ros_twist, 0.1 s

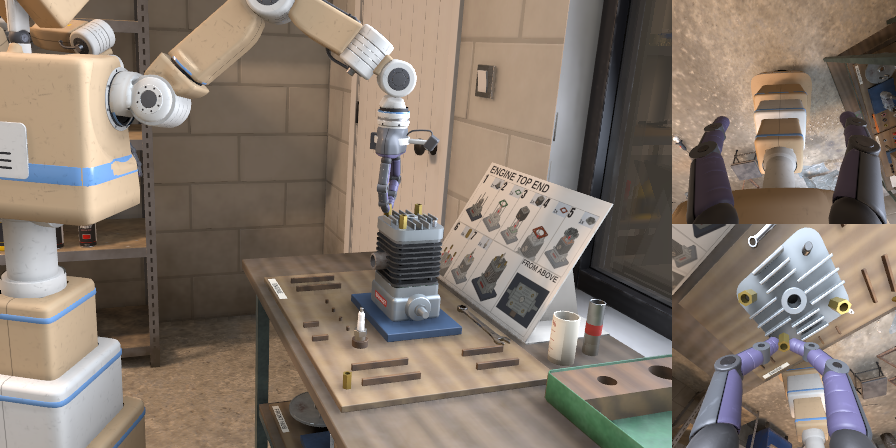R 62 -725 235, 1 0 -100, -98 18 -1, 8, tips 0 -12 146, 0 12 146. L 283 -30 212, 0 0 -100, 0 -100 0, 126, tips 0 75 146, 0 -74 147. Base. Camera -1160 -833 529, 95 16 -27, 18 -98 4

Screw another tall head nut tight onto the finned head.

right_twist: {linear: {x: -0.006, y: -0.004, z: -0.001}, angular: {x: 0.00, y: -0.01, z: -2.23}}
right_gripper: {position: 0.000}
right_thumb: {thumb_x: 0.000, thumb_y: 0.000, thumb_z: 0.000}
right_index: {index_x: 0.000, index_y: 0.000, index_z: 0.000}
left_twist: {linear: {x: 0.000, y: 0.000, z: 0.000}, angular: {x: 0.00, y: 0.00, z: 0.00}}
left_gripper: {position: 0.126}
left_thumb: {thumb_x: 0.000, thumb_y: 0.000, thumb_z: 0.000}
left_index: {index_x: 0.000, index_y: 0.000, index_z: 0.000}
cmd_vel: {linear: {x: 0.000, y: 0.000}, angular: {z: 0.00}}
